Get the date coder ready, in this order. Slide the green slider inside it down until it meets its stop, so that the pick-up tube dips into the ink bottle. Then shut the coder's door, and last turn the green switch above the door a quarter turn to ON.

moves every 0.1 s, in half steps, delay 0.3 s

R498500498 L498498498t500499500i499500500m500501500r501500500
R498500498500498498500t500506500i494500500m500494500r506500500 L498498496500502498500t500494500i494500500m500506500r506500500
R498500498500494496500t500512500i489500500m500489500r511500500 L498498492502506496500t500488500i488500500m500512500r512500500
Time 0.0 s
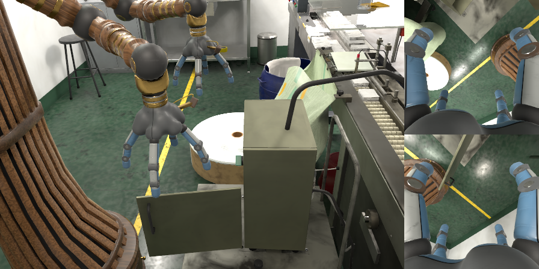C531 R467634435500600500487500401195t500390679i609500679m500609679r391500679e408558520 L492630566502600497489498401195t500610679i610500679m500390679r390500679e411569636

R500500498498488494500t500511500i489500500m500489500r511500500 L499496484504512494500t500489500i488500500m500512500r512500500
R500500498498482492500t500509500i489500500m500489500r511500500 L501494474506518492500t500491500i489500500m500511500r511500500
R502500498499476488500t500506500i489500500m500489500r511500500 L502494466509524488500t500494500i489500500m500511500r511500500
R504502498499470486500t500505500i489500500m500489500r511500500 L502492462509530484500t500495500i489500500m500511500r511500500
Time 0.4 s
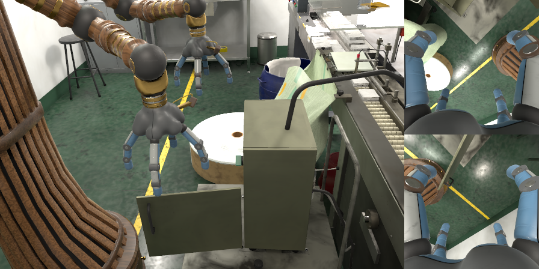C531 R467634435502600500490500400182t500399679i601500679m500601679r399500679e407558520 L492630565504600498486499401182t500601679i601500679m500399679r399500679e411569636

R504502498497468484500t500505500i489500500m500489500r511500500 L504492460509532484500t500495500i489500500m500511500r511500500e526482497
R502500498497468484500t500507500i489500500m500489500r511500500 L504492458509532484500t500493500i489500500m500511500r511500500e528480495
R504502498499468484500t500508500i489500500m500489500r511500500 L504492460511532484500t500492500i489500500m500511500r511500500e526482491
R504502496499470484500t500508500i489500500m500489500r511500500 L502494460509530484500t500491500i489500500m500511500r512500500e522484491
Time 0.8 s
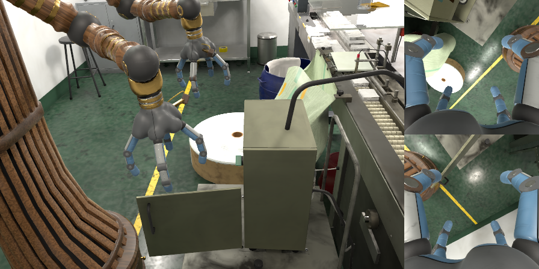C531 R469634434511599499510498401161t500408679i588500679m500588679r412500679e402562521 L493629558513599502467507406160t500592679i587500679m500413679r413500679e415567635

R504504496499470484500t500508500i489500500m500489500r511500500 L502494460509530484500t500491500i488500500m500512500r512500500e522484493
R504502498499468484500t500509500i489500500m500489500r511500500 L504492462509532484500t500491500i488500500m500512500r512500500e524482493
R502502496497468484500t500509500i488500500m500488500r512500500 L504494460509532484500t500491500i488500500m500512500r512500500e524482491
R504502496497468484500t500509500i488500500m500488500r512500500 L504494460509532484500t500491500i488500500m500512500r512500500
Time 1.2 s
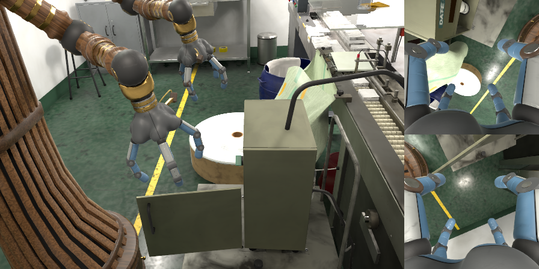C531 R471635434523597501534494406138t500417679i575500679m500575679r425500679e396568520 L495628549526597505447519417137t500582679i574500679m500426679r426500679e420563634

R504502498499468484500t500509500i488500500m500488500r512500500 L502494460509532484500t500490500i488500500m500512500r512500500
R504502498499468484500t500511500i487500500m500487500r513500500 L504492462509532484500t500488500i488500500m500512500r512500500
R504504498499468484500t500512500i487500500m500487500r513500500 L504492462509532484500t500488500i487500500m500513500r513500500
R504504496499468484500t500512500i487500500m500487500r513500500 L504494462509532484500t500488500i487500500m500513500r513500500e525478489
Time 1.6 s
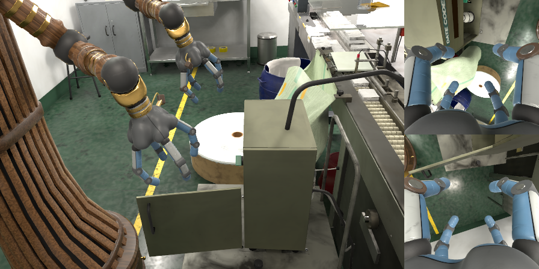C531 R472635434533594506555486417113t500428679i561500679m500561679r439500679e390574516 L497627541538592504431531435111t500571679i560500679m500440679r440500679e425559632

R504502496499470484500t500513500i487500500m500487500r513500500 L504494460509530484500t500487500i487500500m500513500r513500500e527476489
R504502496499470484500t500513500i493500500m500493500r507500500 L504494462509530484500t500487500i494500500m500506500r506500500e525478489
R504502498499468482500t500513499i494500499m500494499r506500499 L504494462509532484500t500487500i494500500m500506500r506500500
R504502498499468482500t500513499i496500499m500496499r504500499 L504492462509532484500t500490499i498500499m500502499r502500499
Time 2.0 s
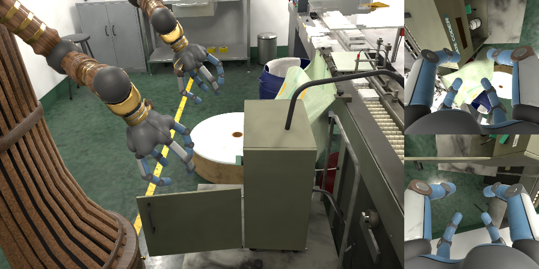C531 R474636434541590513571478433084t500443679i546500679m500546679r454500679e386580510 L499625533549587500422544455081t500556679i545500679m500455679r455500679e429555631

R506502496499468484500t500503499i493500498m500493498r507500498 L502494462509532484500t500495498i488500497m500512497r512500497
R504502496499468484500t500507497i484500494m500484494r516500494e498514462 L504494464509532484500t500497500i498500500m500502500r502500500e523474489
R504504498497468484500t500503500i499500500m500499500r501500500 L506494464511532484500t500497500i496500499m500504499r504500499
R506502498497468484500t500505499i496500499m500496499r504500499 L506494464509532484500t500489497i489500495m500511495r511500495
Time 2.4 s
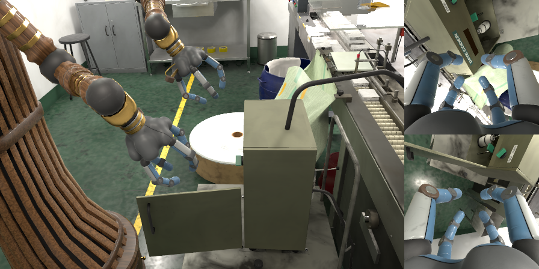C531 R476636434547585523582467453060t500459679i538500679m500538679r462500679e382585503 L500624524558581493420556478059t500541679i538500679m500462679r462500679e434551628

R504502496499468484500t500511496i489500495m500489495r511500495 L504494464509532486500t500498501i503500501m500497501r497500501
R504502496499468484500t500500501i505500502m500505502r495500502 L504492464509532486500t500501501i505500502m500495502
R504502498499472484500t500501500i499500500m500499500r501500500 L504494464509530486500e523474487
R504502498499476486500t500495504i511500505m500511505r489500505 L505494470507526486500e521474489
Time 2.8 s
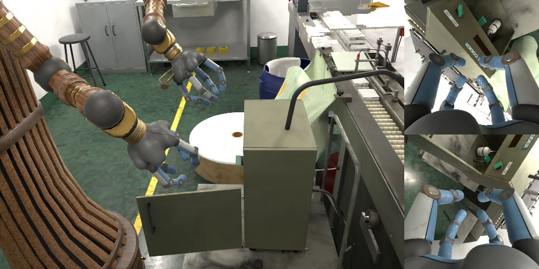C531 R478637434550580533587457475048t500464677i531500677m500531677r469500677e380588495 L502623515565575484425566502043t500533677i529500676m500471676r471500676e439546626

R504500498498480490500 L503496478504520490500
R502498500500486492500i506500502m500506502r494500502 L501496488504514494500
R498498500500494496500t500499500 L498498494502508496500
hold
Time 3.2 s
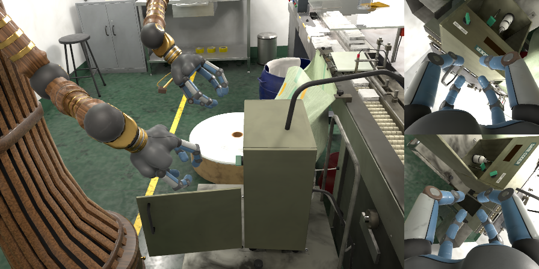C531 R480638434550576542585447494048t500465678i532500678m500532678r468500678e380590487 L504622508568569475434572522053t500537679i536500679m500464679r464500679e443541624

hold
hold
hold
L498498500
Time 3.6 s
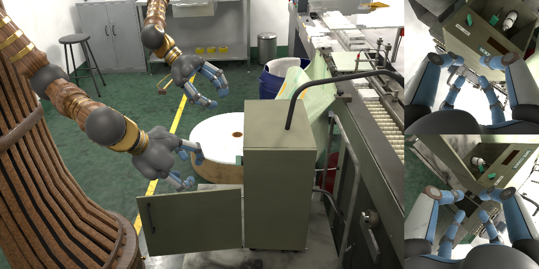C531 R480638434550574545584446497053t500463679i536500679m500536679r464500679e381590485 L504622506568568472437573526054t500537679i536500679m500464679r463500679e444540623

hold
R496498502 L496496500
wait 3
R498502500 L498500500
R498508500e510504500 L498508500e502508498
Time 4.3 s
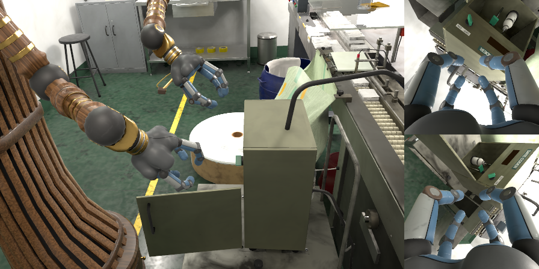C531 R480637434550574545584446497054t500463679i537500679m500536679r464500679e380590485 L504621506568568472437573526054t500537679i536500679m500464679r463500679e444539624

R498516500e510516502 L498518500e502518498
R498526502e508528500 L498526500e502528498
R498534502e506536498 L498534500e502536498
R498542500e504540498 L498542500e500542498
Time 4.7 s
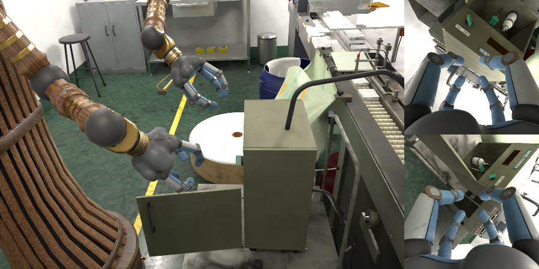C531 R480639434550574545584446497054t500463679i537500679m500536679r464500679e381591485 L504623506568568472437573526054t500537679i536500679m500464679r463500679e444540623

R498548500e502540496 L498548502e498548496
R498546502e502538498 L496546500e498546498
R496540502e504538498 L496542500e500542498
R496538500e506538498 L498538500e502540498
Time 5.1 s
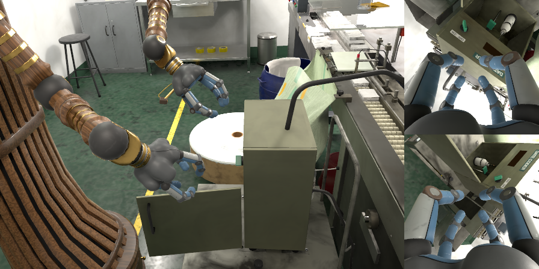C531 R480648434550574545584446497054t500463679i537500679m500536679r464500679e381599485 L504632506568568472437573526054t500537679i536500679m500464679r463500679e444548623

R498538500e506538498 L498538500e502540498
R498540500e506538498 L498540500e502540498
R498538500e506538498 L498538502e502538498
R498538500e504538498 L498538502e500540498
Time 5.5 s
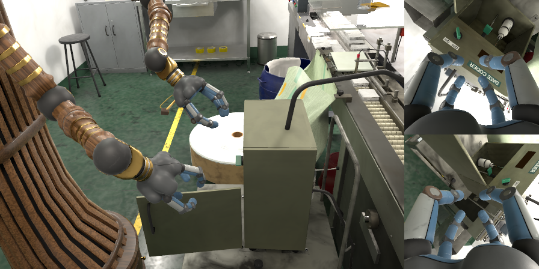C531 R480658434550574545584446497054t500463679i537500679m500536679r464500679e381608485 L504641506568568472437573526054t500537679i536500679m500464679r463500679e443558623

R498538502e504538498 L498536500e500540498
R498536502e506538500 L498536500e502538498
R498538500e506538500 L498538500e502540498
R498542500e504540498 L496542500e500542496
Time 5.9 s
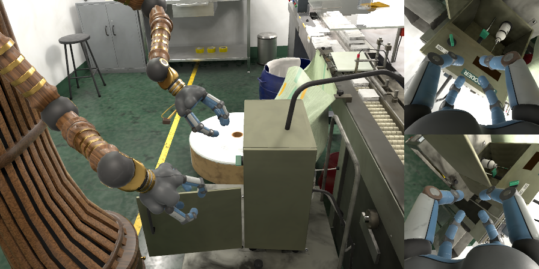C531 R480667434550574545584446497054t500463679i537500679m500536679r464500679e381616485 L504651506568568472437573526054t500537679i536500679m500464679r463500679e443567623

R498540500e504540498 L498540500e502540498
R498538500e504540498 L498538500e502540498
R498538500e504540500 L498538500e500542498
R496538502e506540500 L498538500e500542498
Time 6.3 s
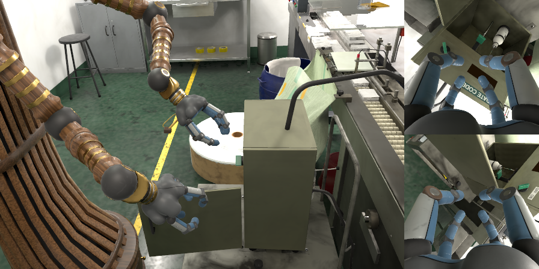C531 R480676434550574545584446497054t500463679i537500679m500536679r464500679e381625485 L504660506568568472437573526054t500537679i536500679m500464679r463500679e443576623

R498540502e504540500 L498540500e500542498
R498542500e504540498 L498540500e500542498
R498540500e506540498 L498540500e502540498
R498540500e504540498 L498540500e502540498
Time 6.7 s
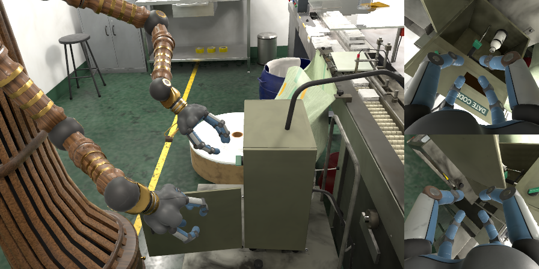C531 R480685434550574545584446497054t500463679i537500679m500536679r464500679e381635485 L504668506568568472437573526054t500537679i536500679m500464679r463500679e443585623

R498540500e504538498 L498540500e500540498
R498536500e504536500 L498536502e500538498
R498530502e506536500 L498530502e502534500
R498522502e508534502 L498522500e506528500
